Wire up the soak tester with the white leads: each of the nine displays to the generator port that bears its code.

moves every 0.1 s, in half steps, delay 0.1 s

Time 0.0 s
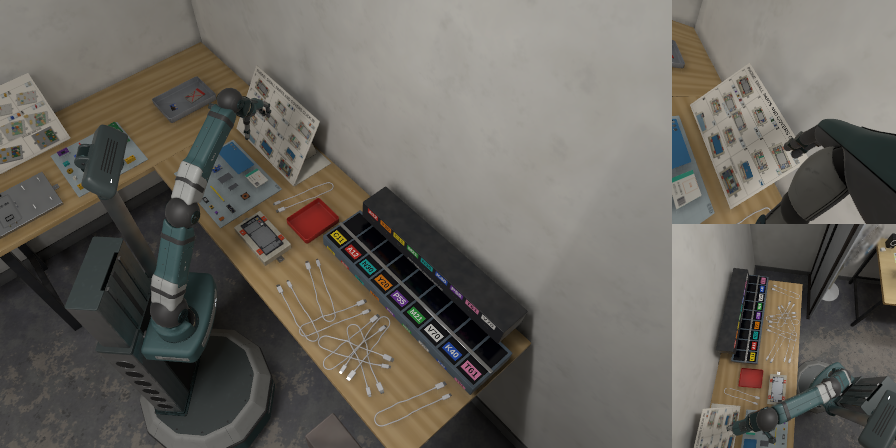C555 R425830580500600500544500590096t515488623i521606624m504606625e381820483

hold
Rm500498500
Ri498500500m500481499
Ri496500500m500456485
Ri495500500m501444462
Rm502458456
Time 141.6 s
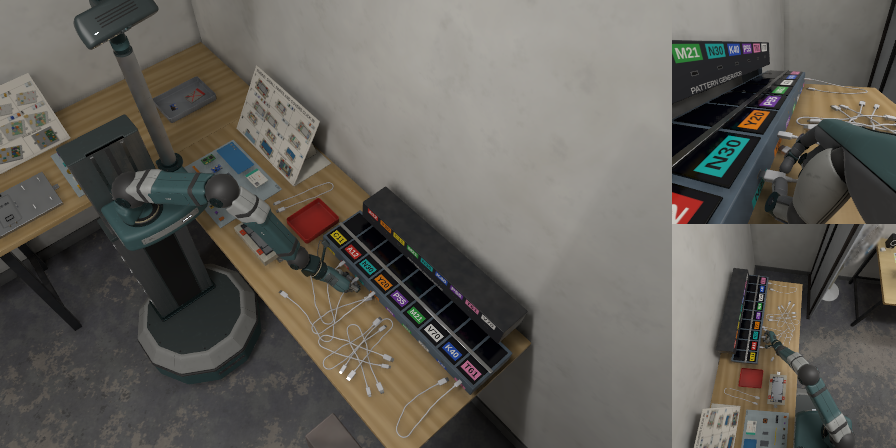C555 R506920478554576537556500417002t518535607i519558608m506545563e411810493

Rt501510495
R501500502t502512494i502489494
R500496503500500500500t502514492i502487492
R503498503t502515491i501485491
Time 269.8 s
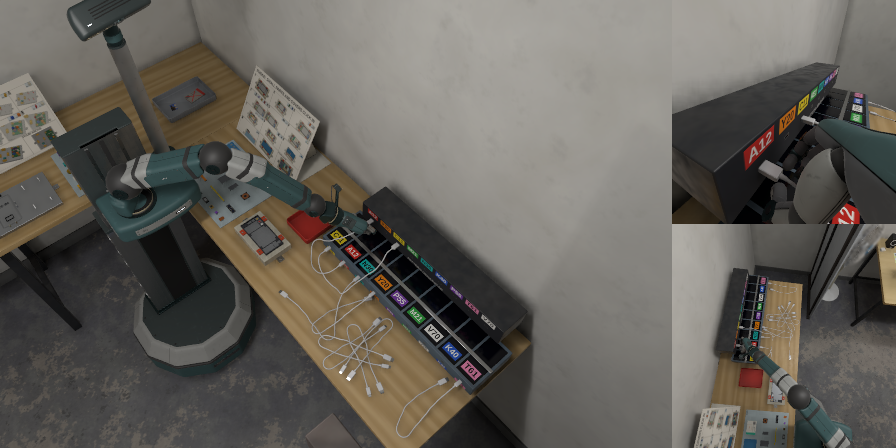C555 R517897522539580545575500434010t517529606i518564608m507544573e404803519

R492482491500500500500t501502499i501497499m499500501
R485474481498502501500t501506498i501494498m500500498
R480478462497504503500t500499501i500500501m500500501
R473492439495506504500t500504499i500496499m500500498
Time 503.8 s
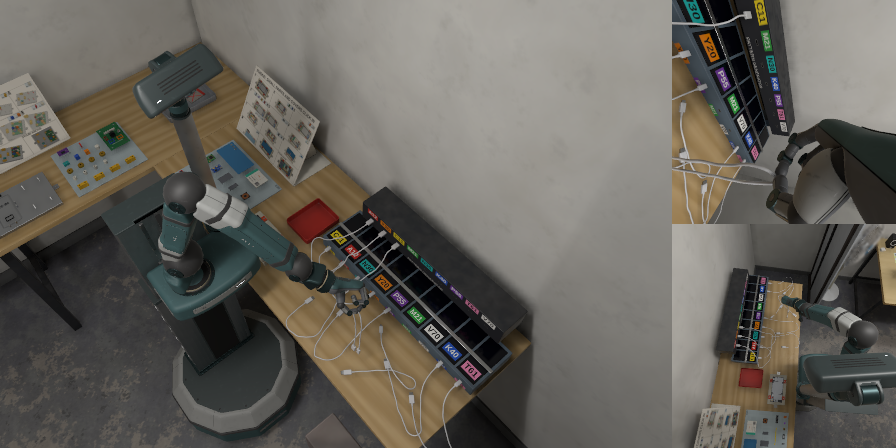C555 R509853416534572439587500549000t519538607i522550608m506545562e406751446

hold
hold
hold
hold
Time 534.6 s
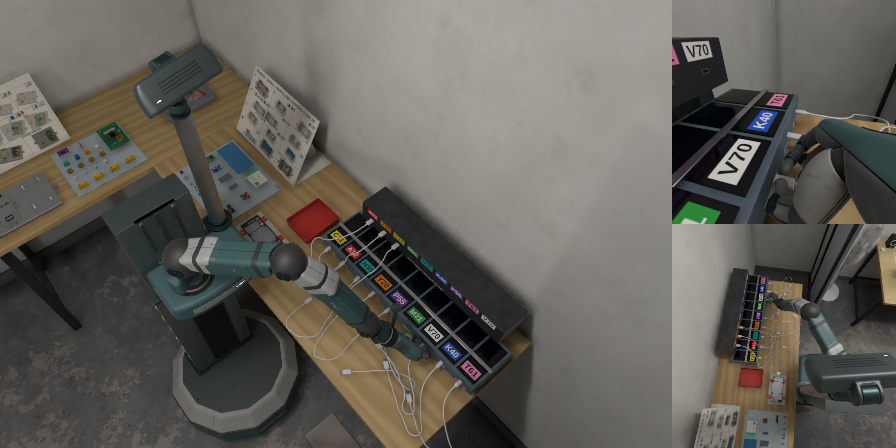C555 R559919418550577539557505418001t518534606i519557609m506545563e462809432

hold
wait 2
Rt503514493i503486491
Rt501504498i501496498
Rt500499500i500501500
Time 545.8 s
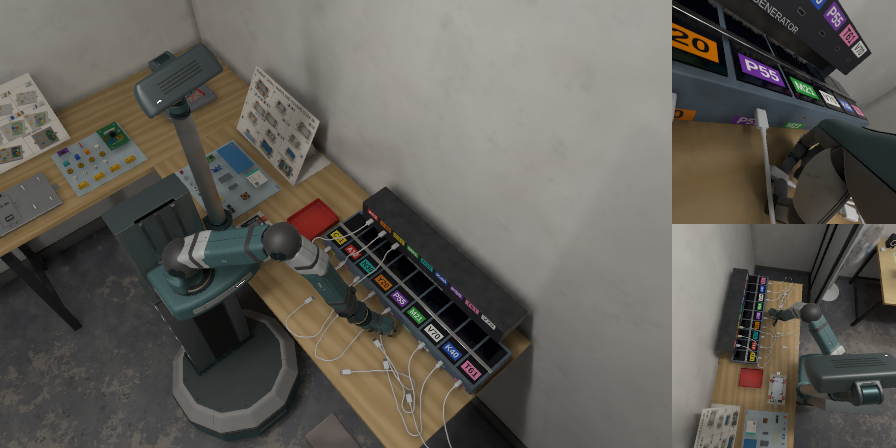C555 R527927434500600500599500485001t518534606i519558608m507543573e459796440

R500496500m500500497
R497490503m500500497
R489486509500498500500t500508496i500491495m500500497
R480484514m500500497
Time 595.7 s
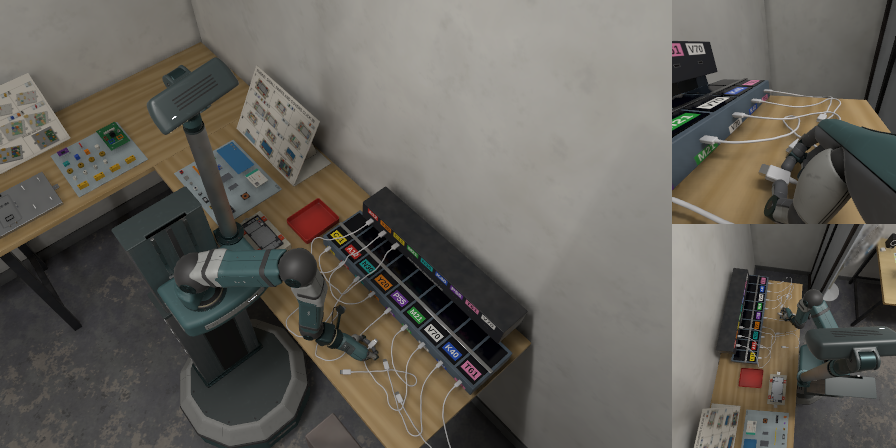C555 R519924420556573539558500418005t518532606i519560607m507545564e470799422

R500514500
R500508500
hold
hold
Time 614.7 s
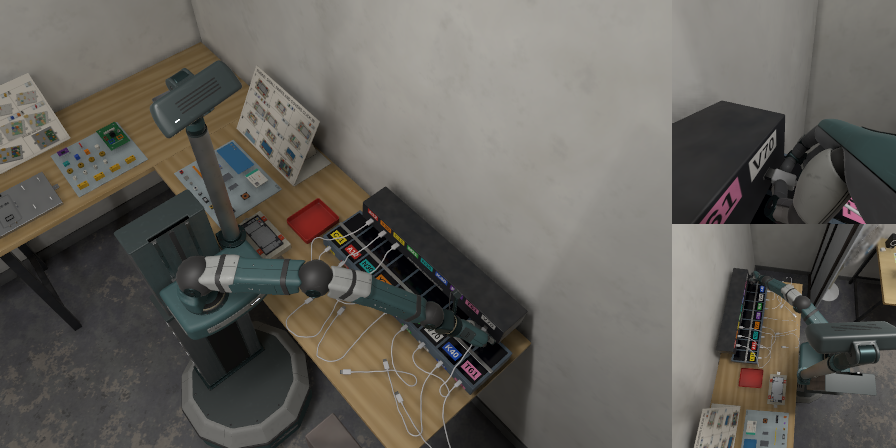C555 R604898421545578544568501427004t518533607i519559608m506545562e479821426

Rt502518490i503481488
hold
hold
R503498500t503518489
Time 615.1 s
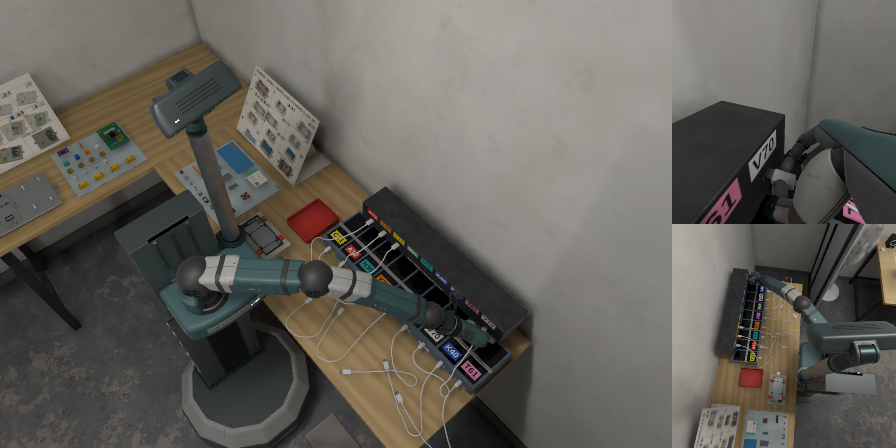C555 R604898421546578544568501427004t518533607i519559608m506545562e479821426

R503498503
R504498505501500502500
R505496506503502503500
R505496506
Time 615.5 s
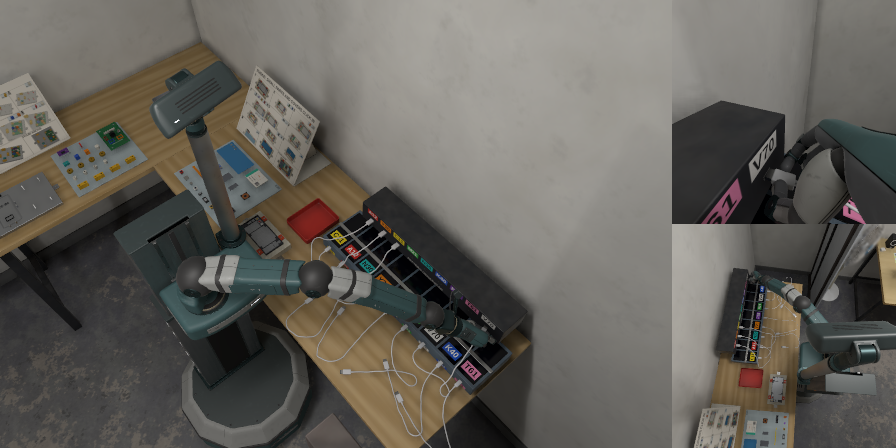C555 R604898421545578544568502427004t517533607i519559608m506545562e479821426

R505496506
R505496506500500500500
hold
hold
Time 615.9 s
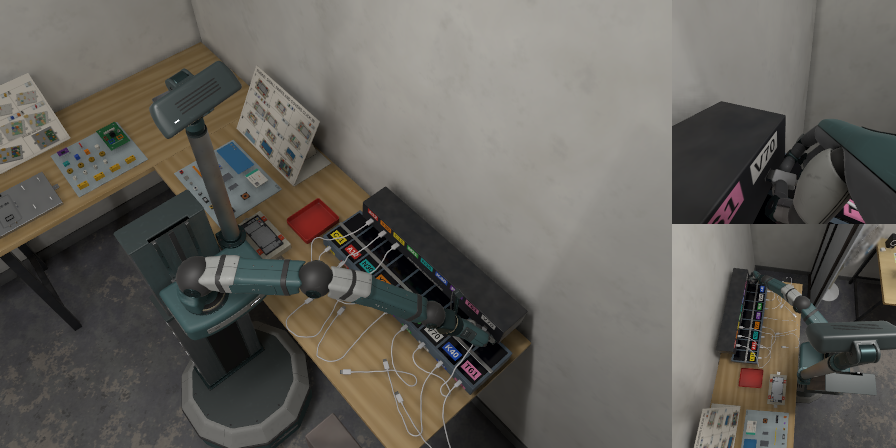C555 R604897421545578545567504426004t517533607i519559608m506545562e479822426

hold
R502498506493494495500
R499496508487490490500
R499496508484488487500
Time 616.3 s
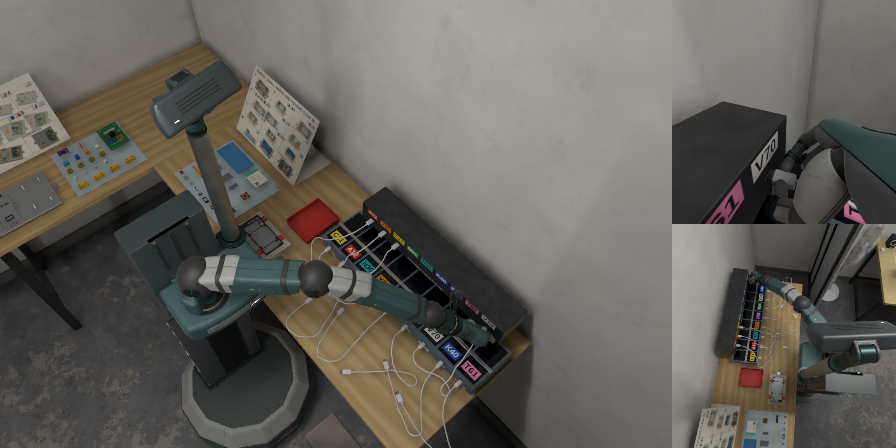C555 R604897421545578543569500428004t518533607i519559608m506545562e479821426

R501498507486490489500
R501500507496496498500
R502500506508506506500
R502498506520512515500
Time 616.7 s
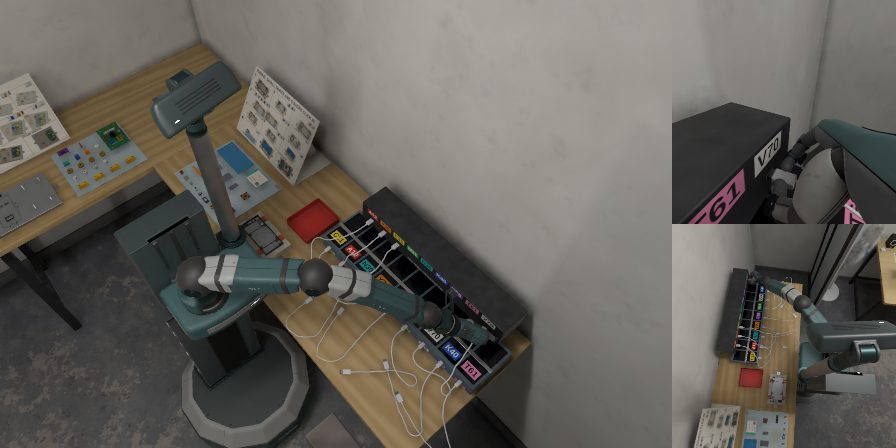C555 R604897421547578541572493431004t519533606i519559608m506545562e479819427

R502496506522516518500
R502496506512508508500
R502498509497498497500
R502498509491492492500
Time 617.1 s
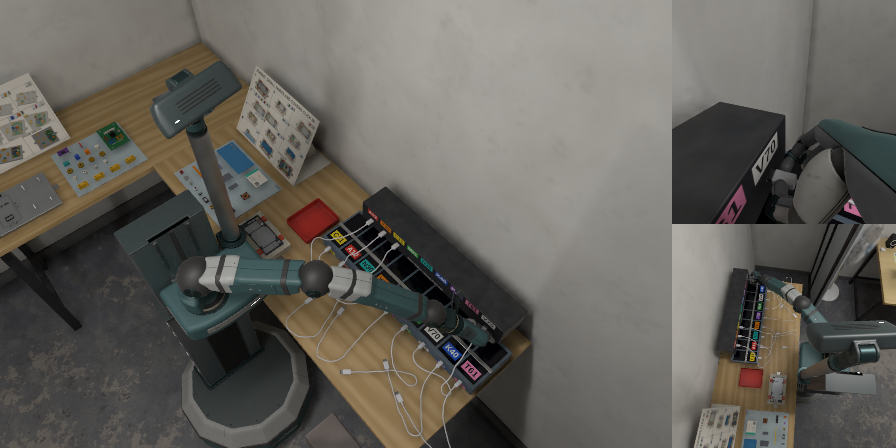C555 R604897421544577546566506425004t517533607i519559608m506545562e479821427

R504498507492492494500
R504498507495496497500
hold
hold
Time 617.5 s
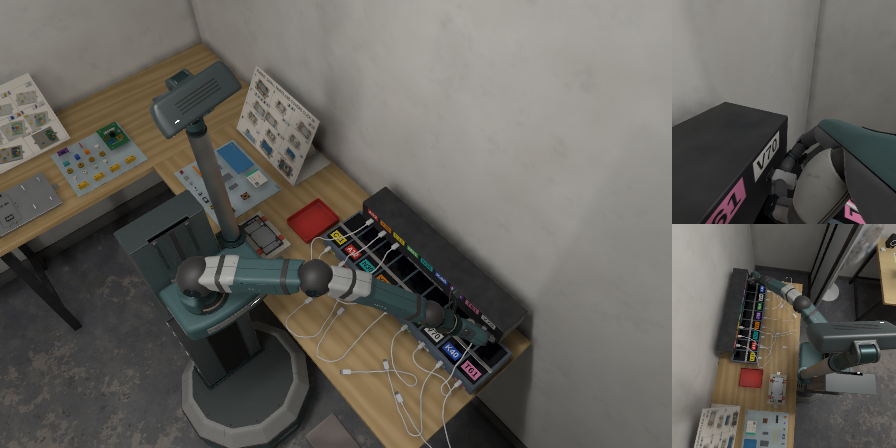C555 R604897421546578544569500428004t518533607i519559609m506545562e479820427

R501500502500500500500
hold
Rt503518490i503481486
hold
R500500500
hold
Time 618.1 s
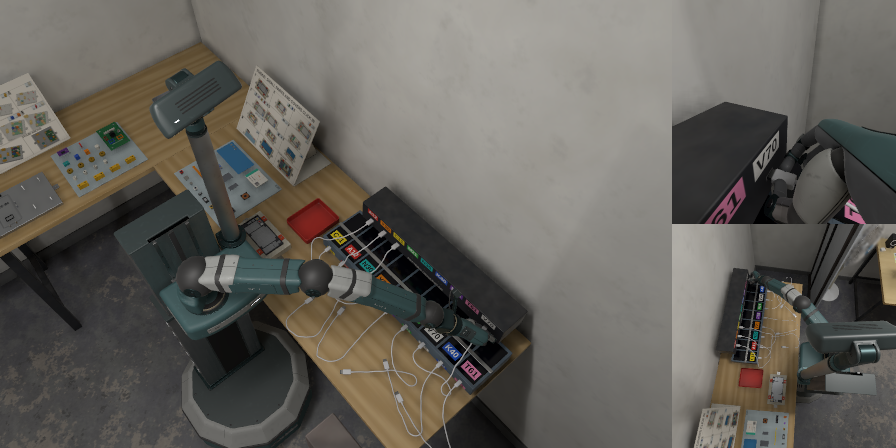C555 R604897421546578544569500428004t518533607i519559608m506545562e479820427

hold
hold
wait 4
Rt502515493i502484490
Rt501506498i501493497
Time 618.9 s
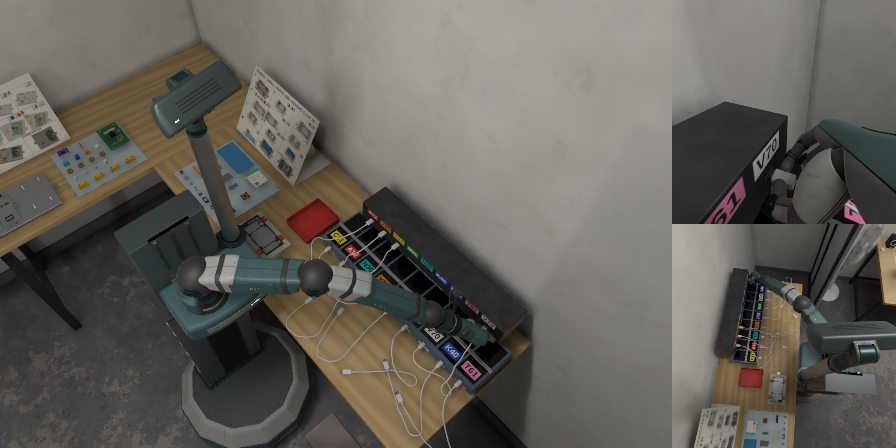C555 R604897421546578543569500428004t519533607i519559608m506545562e479820426

Rt500499500i500501500
Rt500497500i499503500
Rt500495500i499505500
Rt499493501i498508499m500499505
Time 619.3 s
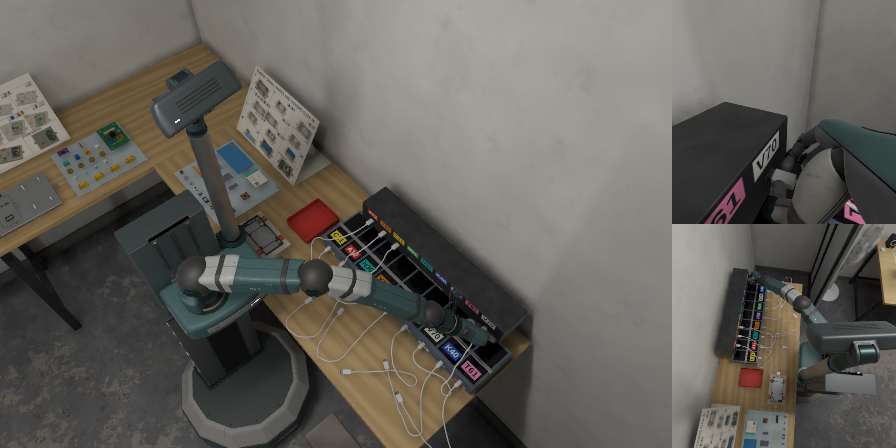C555 R604897421546578543569500428007t519531607i519561609m506545562e479820426

R499500498t499497499i499506499m500498507
Rt499499499i499503499m500499508
Rm500499507
R497500500t500501500m500500505
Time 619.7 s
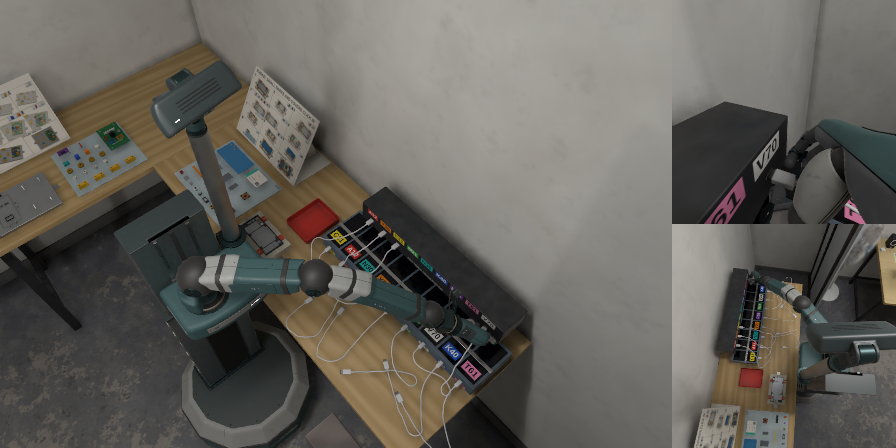C555 R604897421546578543569500428014t518526606i518567607m506544571e479820426

R494502499
R489504493
R484506487500502500500m500500501
R483506486
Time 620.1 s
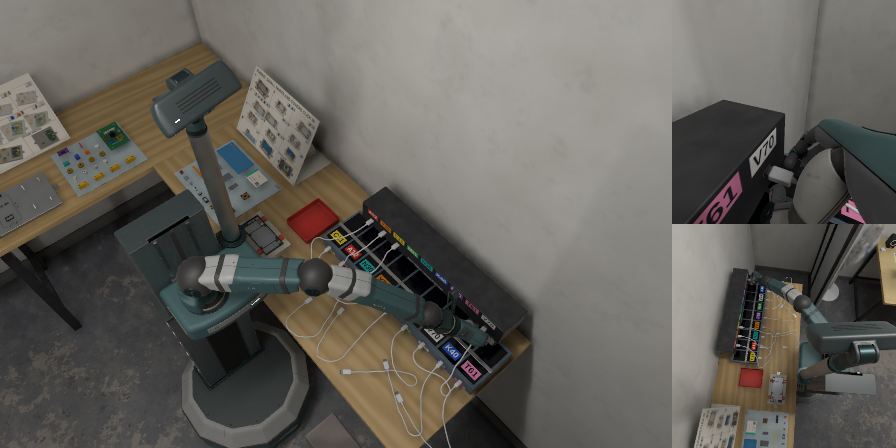C555 R603898420546578543569500427013t518527606i517567607m506544574e479819426

R487504487500502500500
R492502494
hold
hold
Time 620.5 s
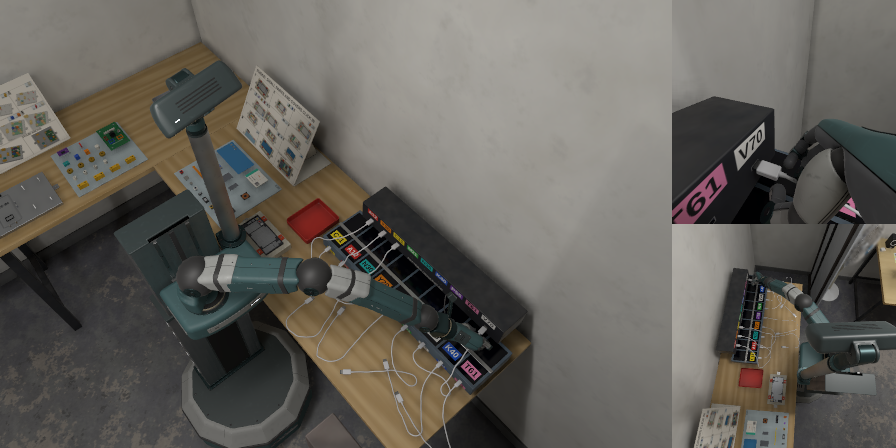C555 R600899418546578543568500426013t518527606i517567607m506543574e478816425

hold
hold
hold
R500500503
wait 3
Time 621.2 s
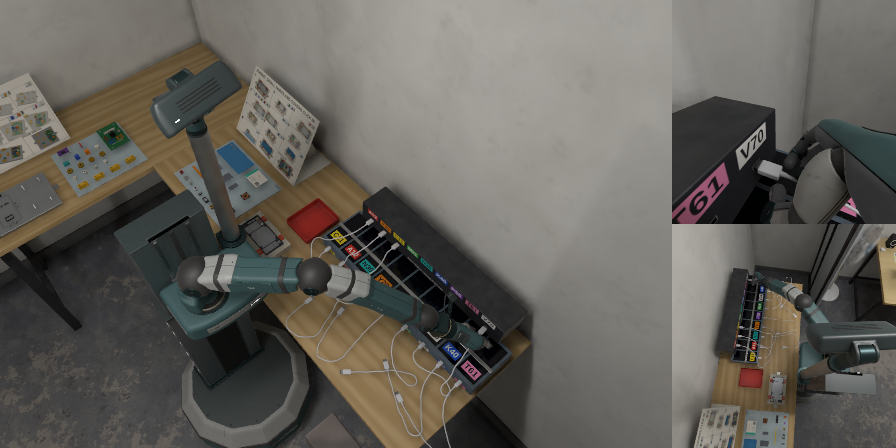C555 R600899419546578543568500427013t518527606i517567607m506543574e478816425

R502496496t500505500i500495500
R502496493
hold
Ri501495500
R500498500t500501500
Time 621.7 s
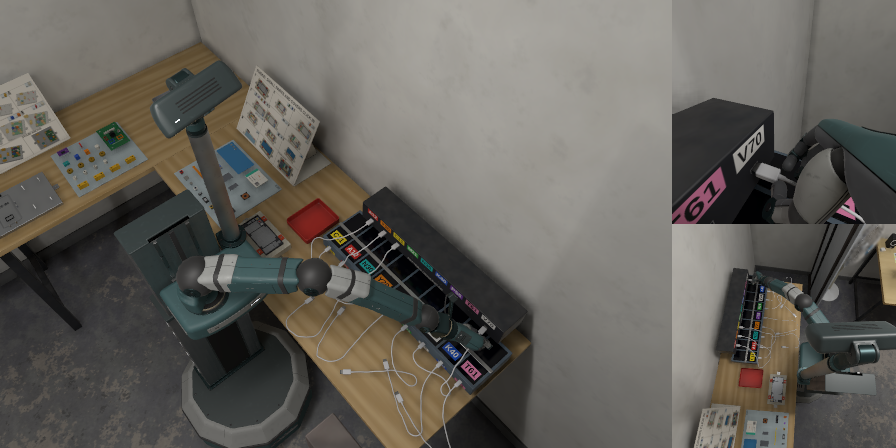C555 R601898418546578542568500426006t518532607i518563608m506543574e478817425

Rt500501500i501495500
Rt500503500i500495500
Rt500503500i500495500
Rt500503498i500496498m500500499
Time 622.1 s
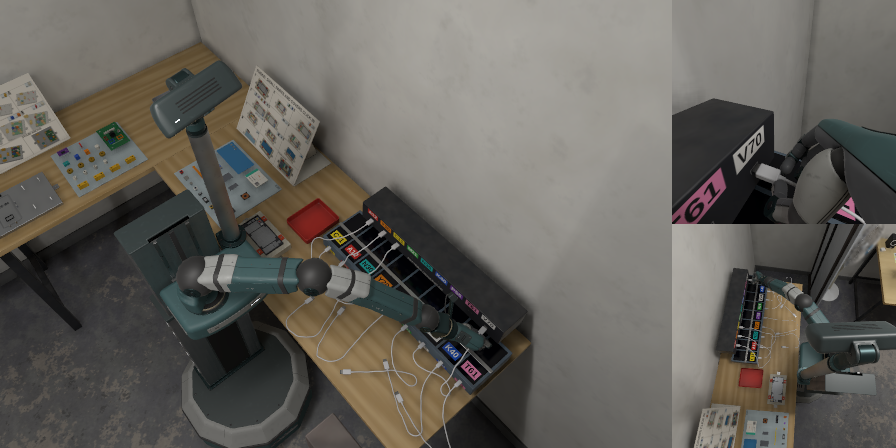C555 R601898418546578543568500426003t518533607i519558608m506543574e478817425

Rt501511493i502490493m500500497
Rt503518488i504484488
Rt503519488m500500497
Rt503520488i504482488m500500497
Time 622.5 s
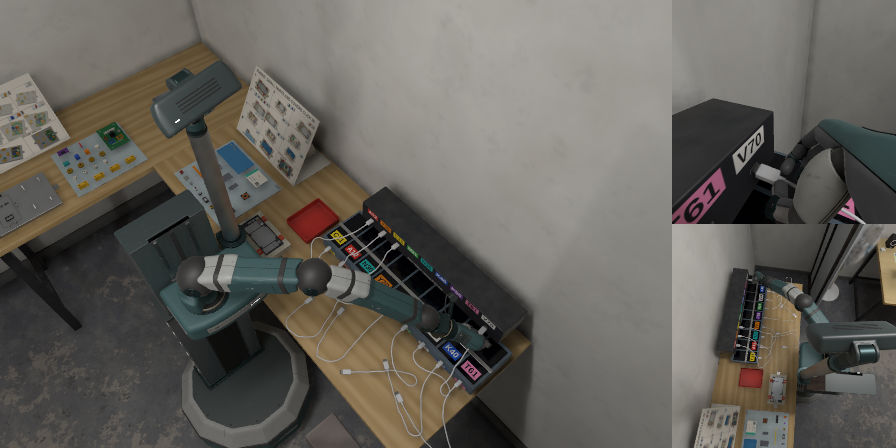C555 R601898418546578542568500426003t517533607i518558608m506543572e478816425

R500500500m500500497
Rm500500497
Rm500500497
Rm500500497
Rt502515491i503486491m500500497
R501500502t502515492i503486492m500500497
R501498504t502517490i503485490
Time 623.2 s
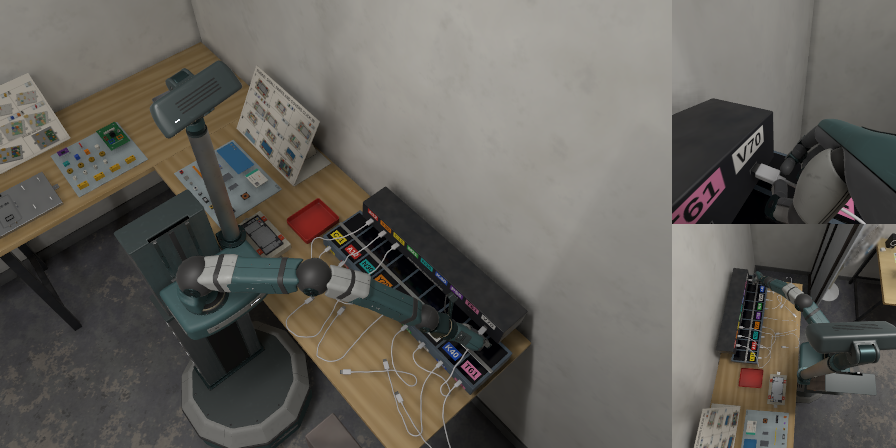C555 R601898418546578542568500426003t518533607i518558608m507544566e478816425

R502498509t502518489i504483489m500501498
R504496512t502520488i504482488
R508496516500498500500m500501499
R510496518
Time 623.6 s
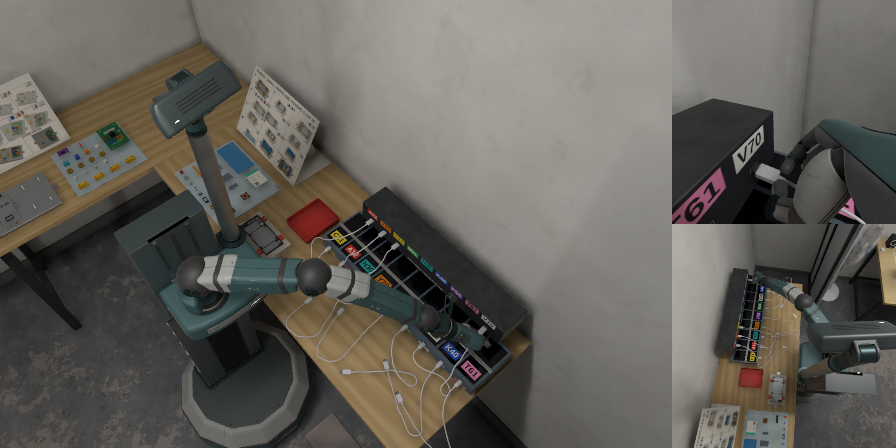C555 R601898418546578543568500426003t517533607i518558608m507544563e478816425

R512498518t503520488
R513498515499498498500
R514500514
hold
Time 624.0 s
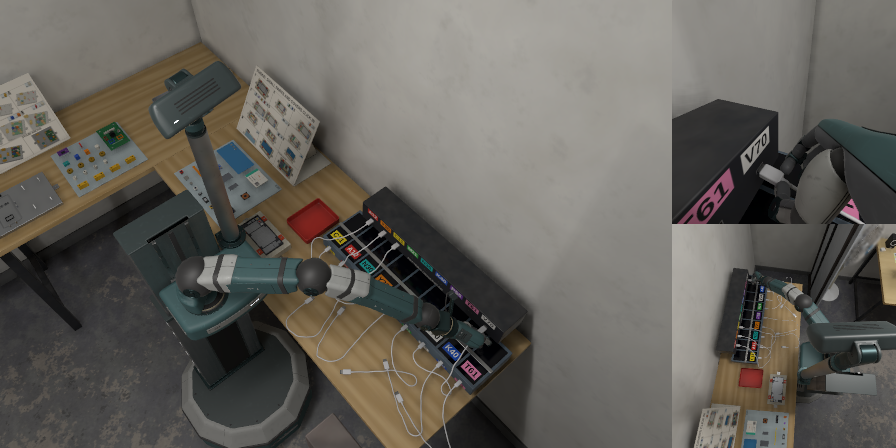C555 R601897420546578543568500427003t514533607i518559609m507545563e479817426

hold
R509500508
hold
hold
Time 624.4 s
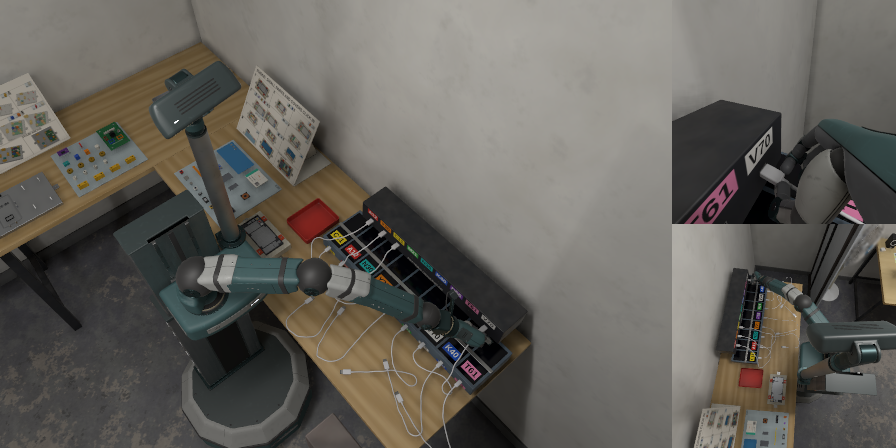C555 R602897420546577543568500427003t514533607i518559609m507545563e479818426

hold
R504500505t505517490i504483489
R503500503t502508496i501492496
R500502500t500499500i500501500
R497502497500500500500t500497501i500503500
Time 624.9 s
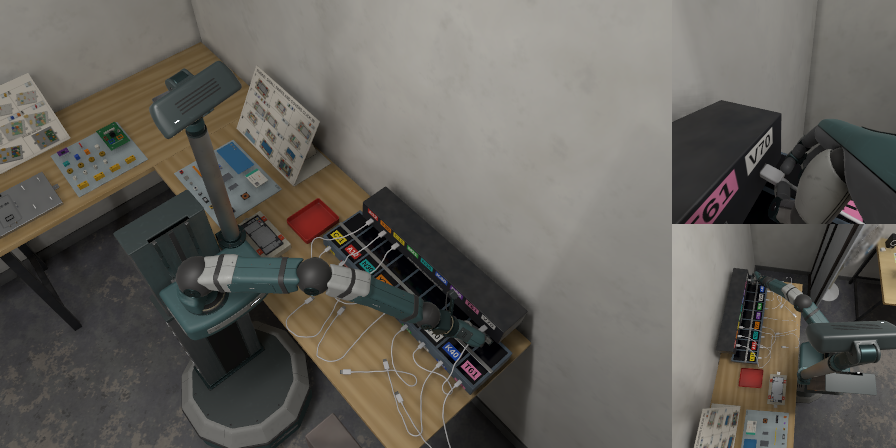C555 R602897420546578543569500427003t514533607i518559609m507545563e479817426

Rt500494501i500505500
Rt500495500
R499500498t500498499
Rt501500499i499502499m500499503
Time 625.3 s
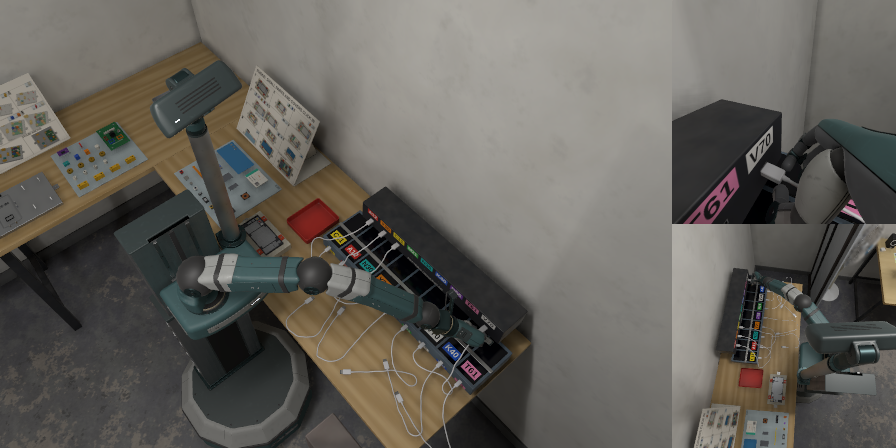C555 R602897420546578543568500427010t514529607i518563609m507545563e479817426

Rt502501500m500499506
Rt503501500
Rm500500506
Ri500499500m500500506
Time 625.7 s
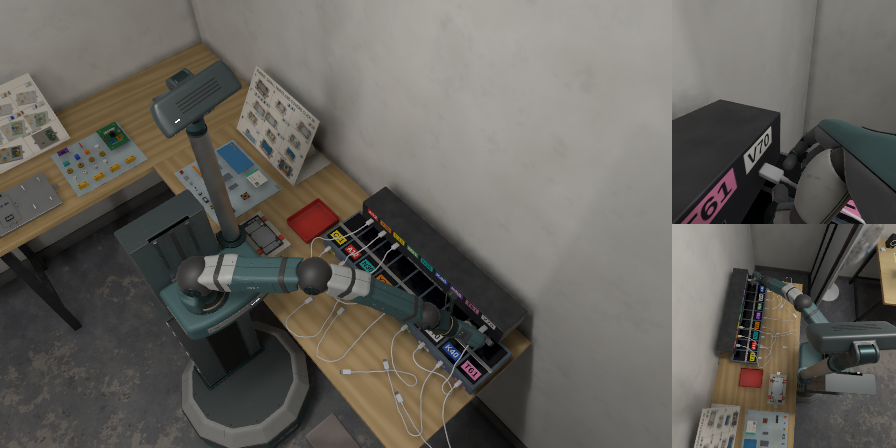C555 R602897420546578543568500427010t516529607i517565608m507544567e478817426

R499496498t500495500i499504500
R499492498m500500503
R495482497
R489472493500502500500
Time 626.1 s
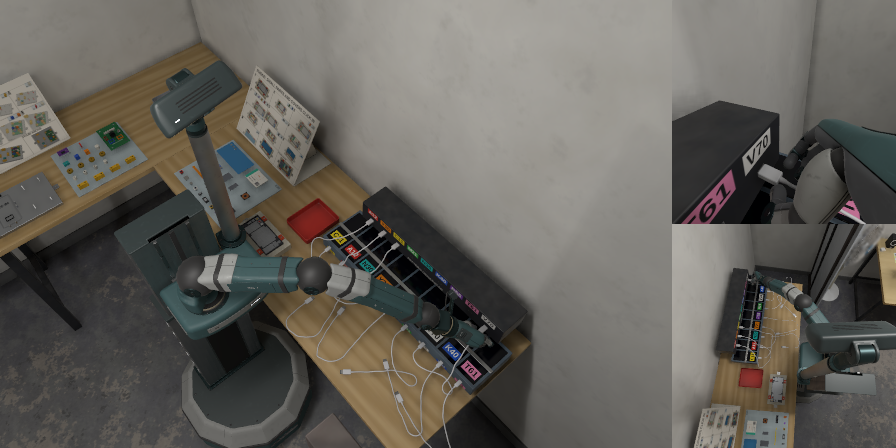C555 R601897420546578543568500427015t517526607i517568608m507544573e478816426

R487468490
R487474490
R492484494
hold
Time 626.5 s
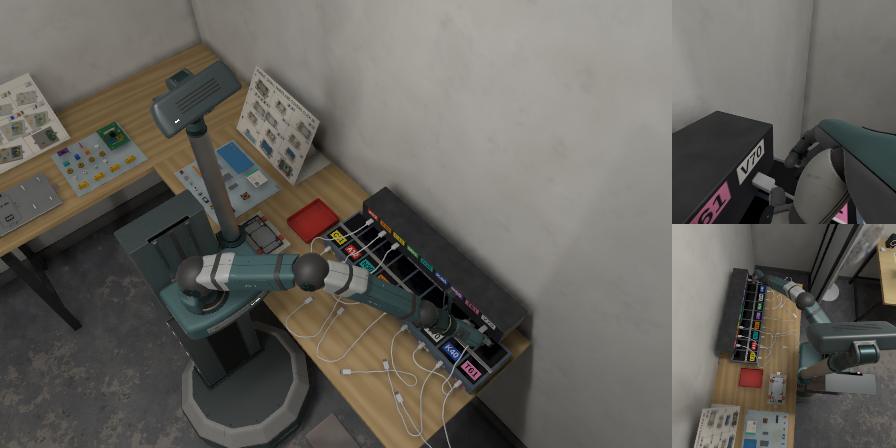C555 R599891418547578542568500426017t517525607i517569608m507544574e477810425

hold
hold
B496500500
B485500500
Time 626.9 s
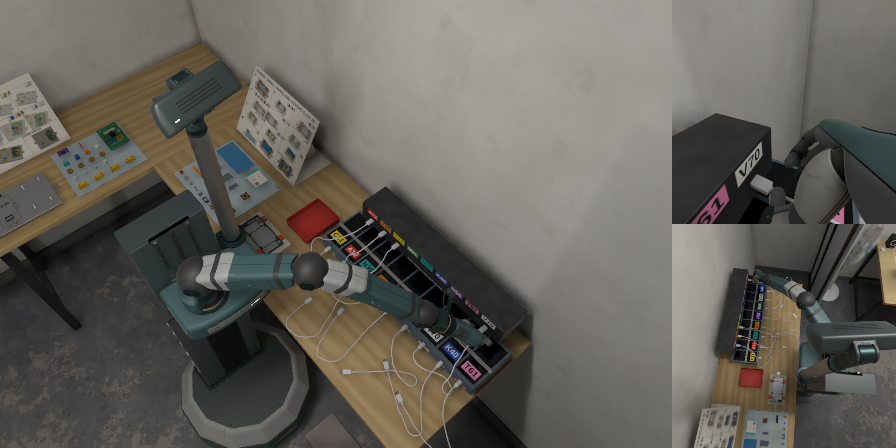C555 R599890418547578542568500426017t517525607i517569608m507544574e476809425

B469500500
B454500500
B445500500
B442500499
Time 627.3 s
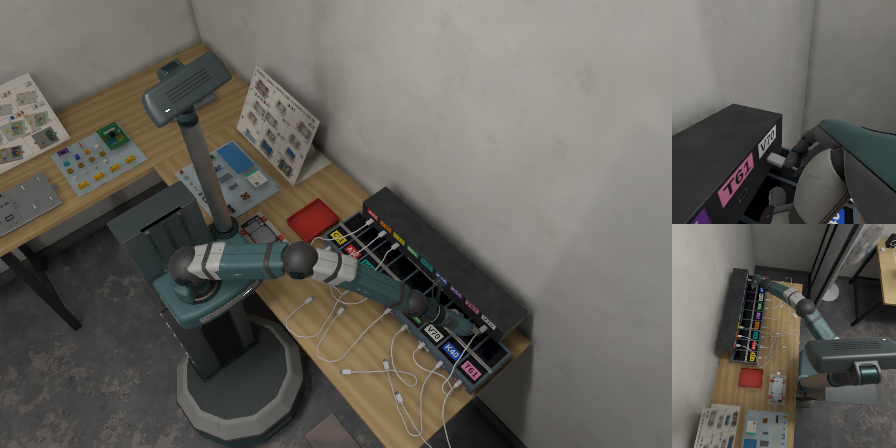C555 R590890429547578542568500426017t517525607i517569608m507544574e469809434

B445500499
B453500499
B467500500
B483500500
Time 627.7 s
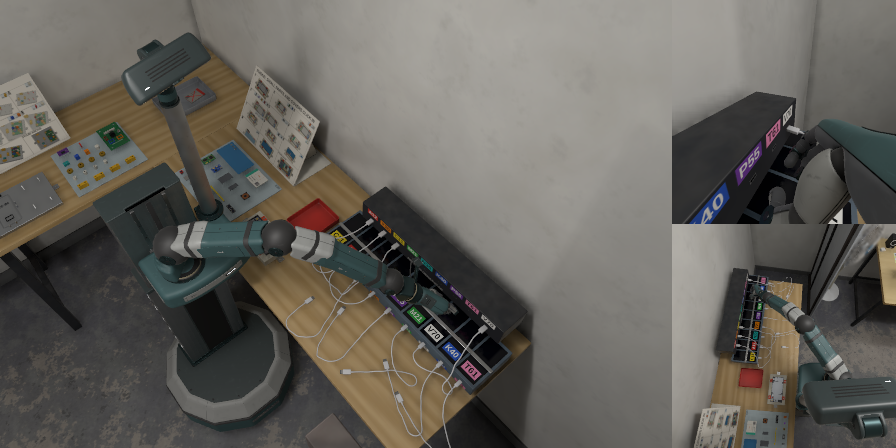C555 R576890445547578542567499426017t517524607i517569608m507544574e455809451

hold
hold
hold
hold
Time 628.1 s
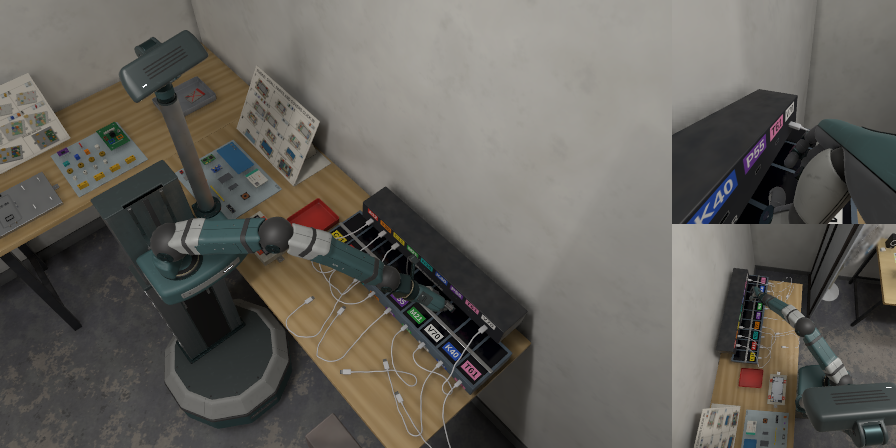C555 R575891446547578542567500426017t517524607i517569608m507544574e452809454

hold
hold
hold
hold
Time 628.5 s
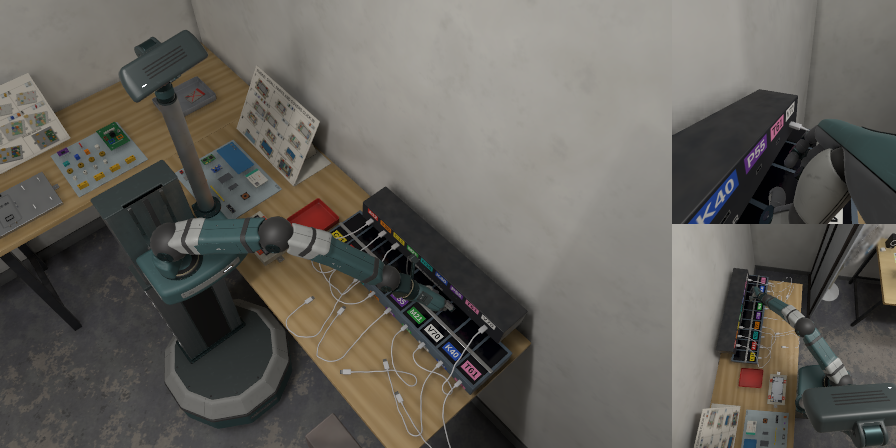C555 R575890446547578542567500426017t517524607i517569608m507544574e452809454

R486502501
R469508500
R443514500502502499500
R420520503
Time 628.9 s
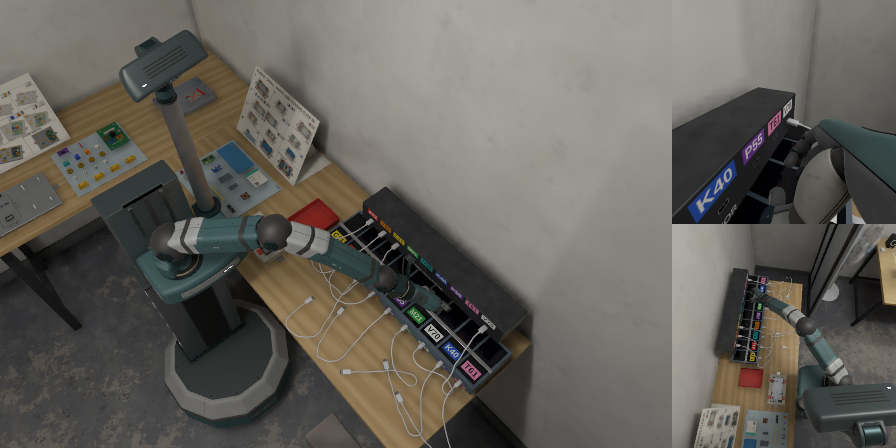C555 R571891446547578542567499426017t517524607i517569608m507544574e452806454

R403524504502502499500
R397526504502502499500
R396528505
R396528505501502502500
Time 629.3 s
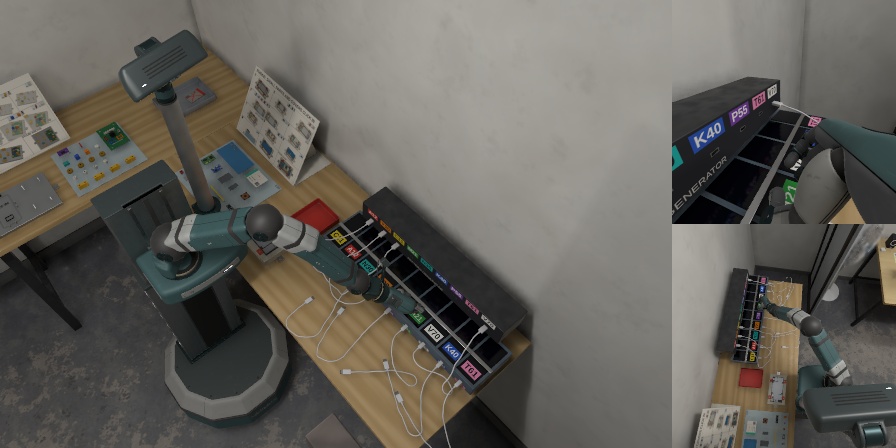C555 R551896447549576542566499424017t517524607i517569608m507544574e447794454

R395528508503502500500
R395528508502504499500
R395528508
R395530508503502500500
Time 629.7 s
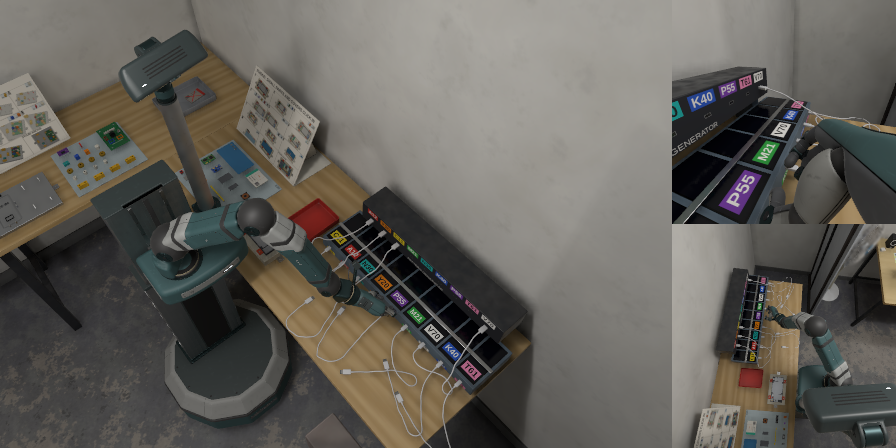C555 R529902448551576541564499423017t517524607i517569608m507544574e442787453

R397528510503504500500
R397530510
R397532510502502499500
R404536509502502499500
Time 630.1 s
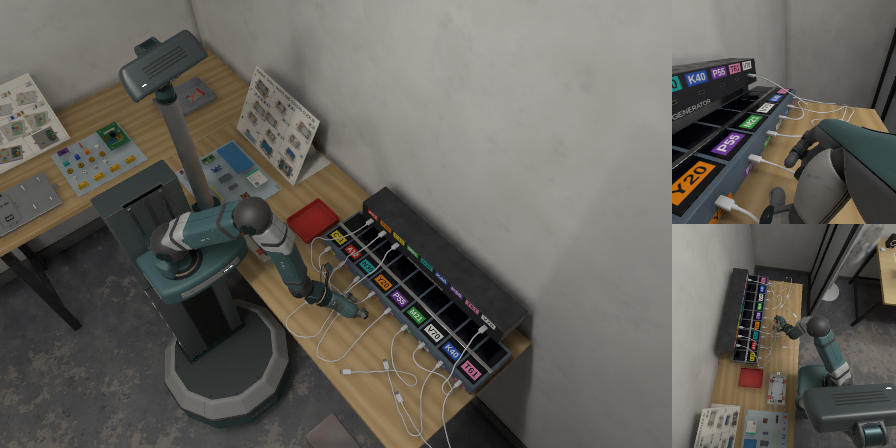C555 R508908449552575541562500422017t517524607i517569608m507544574e440785452

R414544508502502499500
R428548507502502499500
R450542505
R471530503
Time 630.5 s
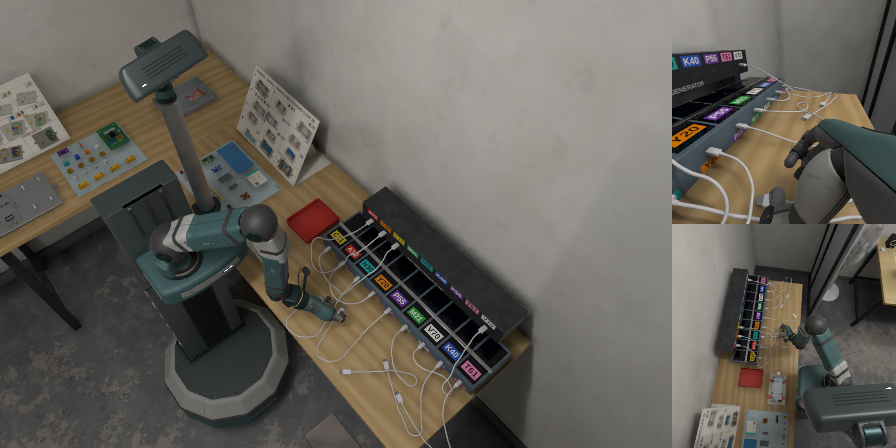C555 R491916450554574540560500420017t517524607i517569608m507544574e444790451

R486516501501500502500
hold
R500500500500500500500
hold
R500500500
hold
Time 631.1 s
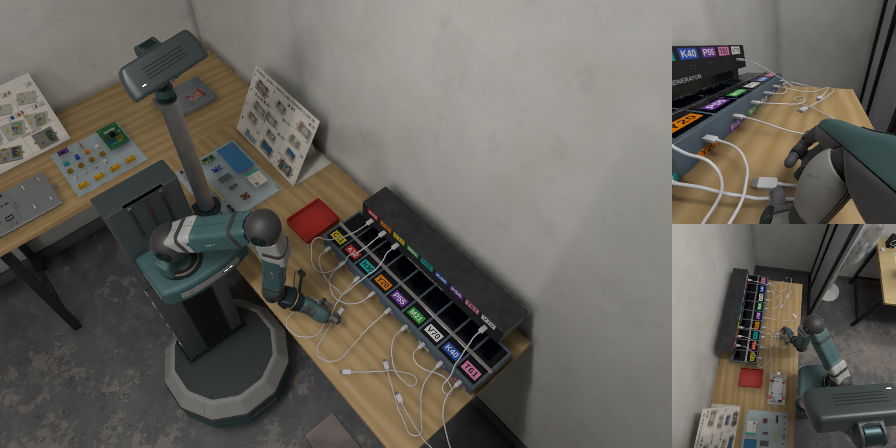C555 R488919451554574540560500420017t517524607i517569608m507544574e446794450

hold
hold
hold
R499500498
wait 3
R506502501t500502499i500498499
R513506503501500502500t501507497i501493497m500500498
R522512505504500502500t500503499i500497499m499500500
R526516507505500503500t501508498i501493498m500500498
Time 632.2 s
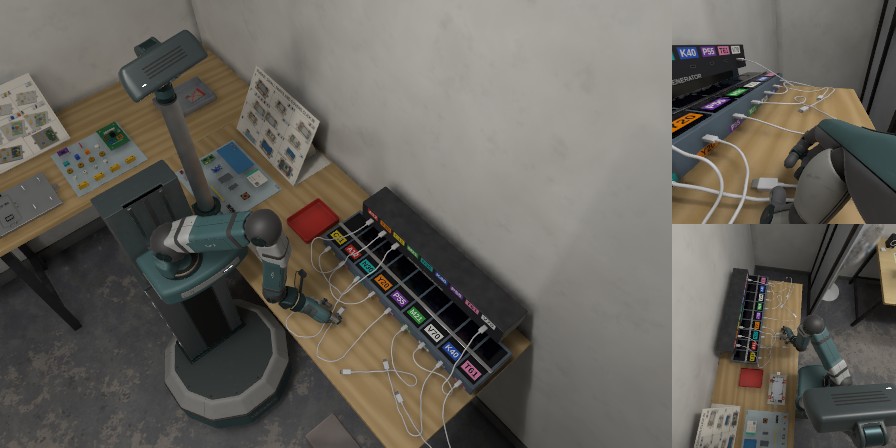C555 R489920451553574540560500420014t517527606i517567607m507544573e446795450

R523520507t500499501i500499501m500500501
R514522504t501504499i501495499m500500499
R506522501t500496502i499503502m500500502
R502518499
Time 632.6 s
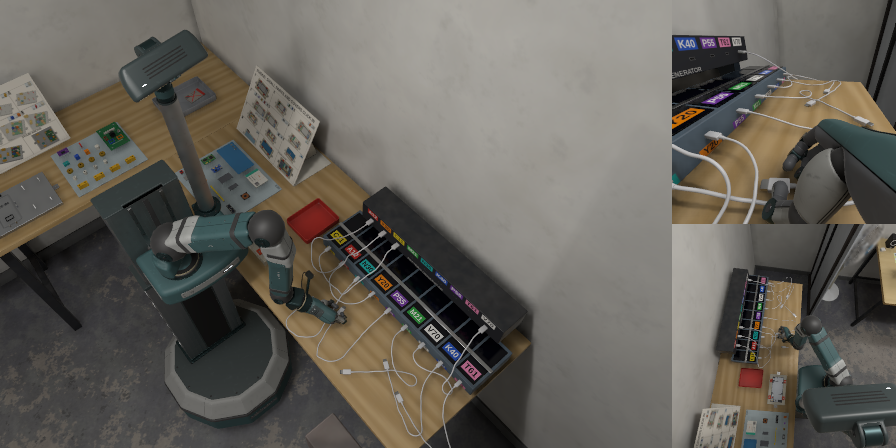C555 R494924452552574542560503420007t518531605i518563606m506543573e448798451

R499514498
R500508500
Ri500501500
hold
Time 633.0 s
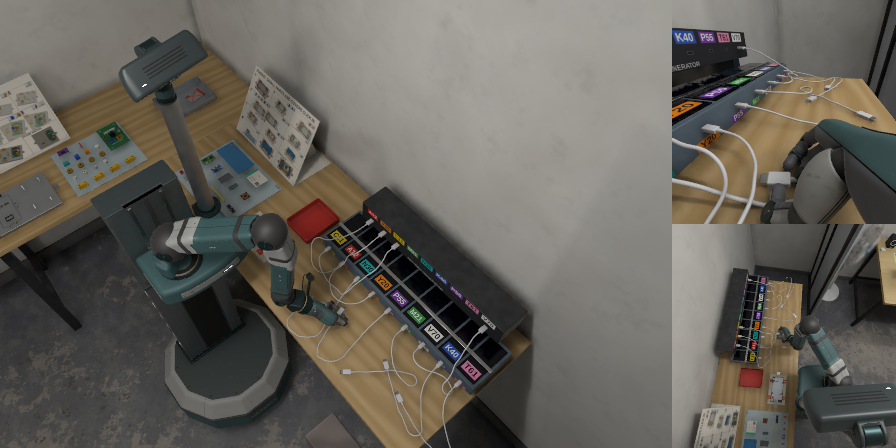C555 R494927452552574542560503420011t518528606i518565607m506543574e449801451

Rt499500500
hold
Rt499505500i500496501
Rt500505500
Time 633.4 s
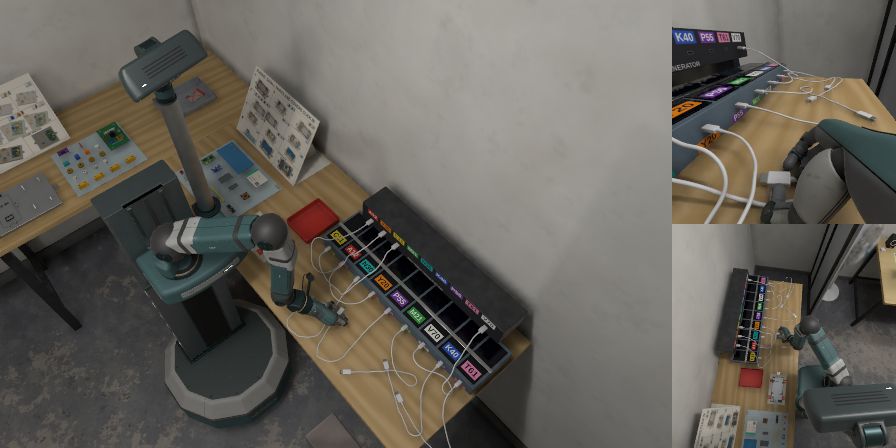C555 R494927452552574542560503420011t518528607i518565607m506543574e449801451

R500502500501500502500i500495501
Rt500503500i501495500
Rt499501500i500497500
Rt500501498i501497498m500500499
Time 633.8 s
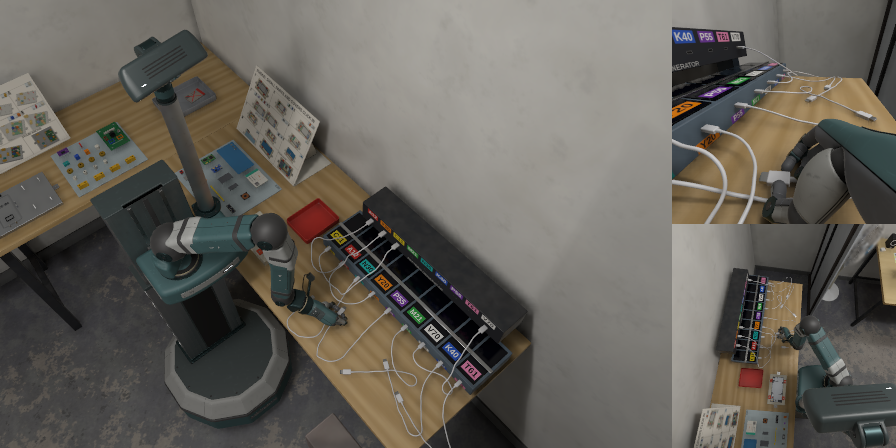C555 R494927452552574542560504420005t518532607i518561608m506543574e449801451

Rt500506497i501493497m500500497
Rt500509495i501491495
Ri501491496m500500497
R497498500500500500500m500500497
